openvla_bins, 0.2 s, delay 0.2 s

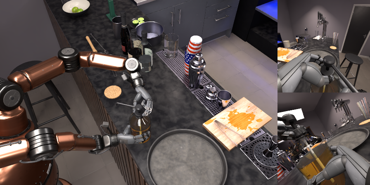R 1 166 1173, 59 -52 61, 81 41 -43, 81, tips 13 -10 103, 18 95 101, 4 95 103, -10 94 101. L 5 87 1098, -32 95 -3, -90 -30 31, 33, tips 13 -16 104, 20 -61 105, 5 -61 105, -9 -36 47. Camera 1055, -5 -67 -74

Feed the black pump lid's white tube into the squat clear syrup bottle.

128 128 128 128 128 128 244 128 128 128 128 128 128 128 128 128 128 128 128 128 128 127 128 135 135 56 128 128 128 128 128 128 128 128 128 128 128 128
